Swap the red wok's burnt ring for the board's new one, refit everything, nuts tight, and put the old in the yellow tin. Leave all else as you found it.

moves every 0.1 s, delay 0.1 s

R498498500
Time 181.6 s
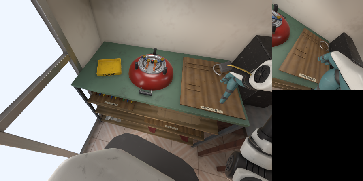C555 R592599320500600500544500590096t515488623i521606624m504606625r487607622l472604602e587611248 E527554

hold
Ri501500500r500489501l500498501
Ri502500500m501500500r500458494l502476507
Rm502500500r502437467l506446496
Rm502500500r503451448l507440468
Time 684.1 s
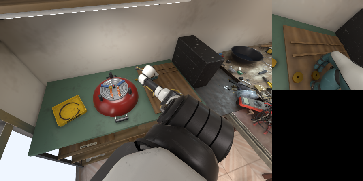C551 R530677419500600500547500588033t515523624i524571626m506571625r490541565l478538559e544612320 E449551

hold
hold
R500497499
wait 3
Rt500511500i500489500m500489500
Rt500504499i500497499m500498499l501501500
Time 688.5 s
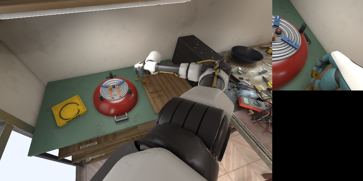C551 R503646402500600501426499568017t516530625i524561625m507563625r490543555l478542551e574572330 E449551

R484487489500479500500
R484488488500479500500
R484490489500480500500
R483492488499480500500
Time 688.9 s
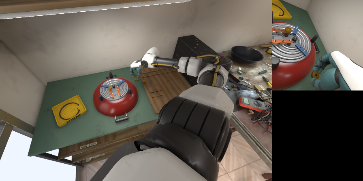C551 R497641398500600501410499544017t516530625i524561625m507563625r490543555l478542551e572574331 E449551

R482494488499480500500
R481495488500479500500
R481496488500479500500
R481497488500480500500
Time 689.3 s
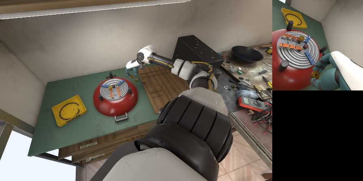C551 R490640394499600500401499516017t516530625i524561625m507563625r490543555l478542551e564586331 E449551

R481498488500480500500
R481498488500480500500
R481498488500480500500
R481498488500479500500
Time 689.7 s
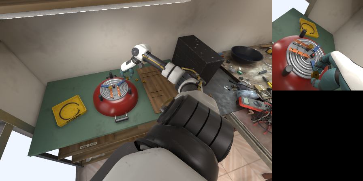C551 R482639389499600500401499488017t516530625i524561625m507563625r490543555l478542551e553595332 E449551

R481498487500480499500
R481498487500480499500
R481498487500480500500
R482498488500480500500
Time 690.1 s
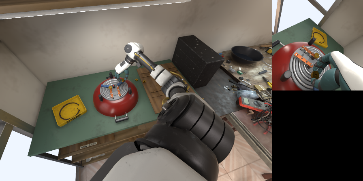C551 R475639384500600500408500460017t516530625i524561625m507563625r490543555l478542551e538601332 E449551

R483499488500480500500
R484500489500480500500
R488504492500482500500
R493507495501484500500
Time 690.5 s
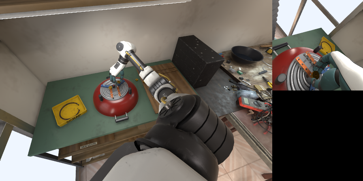C551 R468640380499600499423499436017t516530625i524561625m507563625r490543555l478542551e524603332 E449551

R498505497501490500500
R500501498
Rt501512496i499496499m499493497
hold
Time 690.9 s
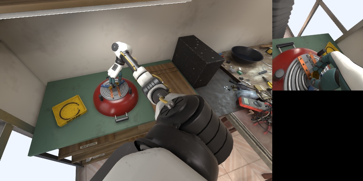C551 R467642380499600500431500427017t516530625i524561625m507563625r490543555l478542551e521603332 E449551

hold
R499501497500495499500
R499504497500490499500t500509498m500494498
R499506497500491499500t500508498i499496499m500495498
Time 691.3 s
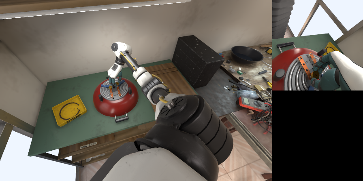C551 R467643379500600500435500424017t516531624i524562625m506563625r490543555l478542551e517603332 E449551

R500506498r500500501
R501504498i499497499
hold
hold
